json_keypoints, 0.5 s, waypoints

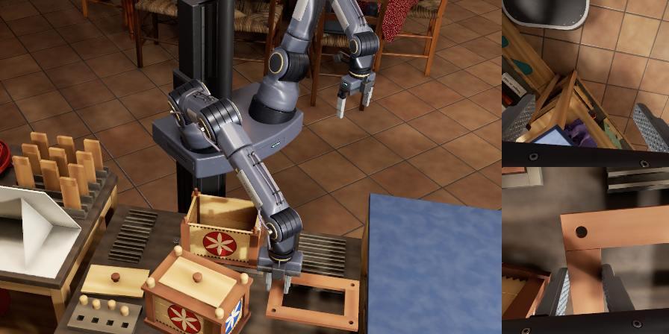R 629 -326 91, 0 0 -100, 75 67 0, 35. L 332 240 282, 0 0 -100, 0 100 0, 110. Base. Camera 1396 -1118 1350, -59 52 -62, 63 77 4
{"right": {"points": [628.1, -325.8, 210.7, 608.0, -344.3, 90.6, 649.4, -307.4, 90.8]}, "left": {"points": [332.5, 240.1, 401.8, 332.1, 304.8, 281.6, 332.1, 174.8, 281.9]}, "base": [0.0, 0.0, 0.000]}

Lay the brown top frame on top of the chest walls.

{"right": {"points": [562.6, -331.0, 319.9, 555.6, -337.2, 199.8, 570.6, -323.9, 199.9]}, "left": {"points": [332.4, 240.2, 401.7, 332.2, 304.8, 281.5, 332.2, 174.8, 281.9]}}
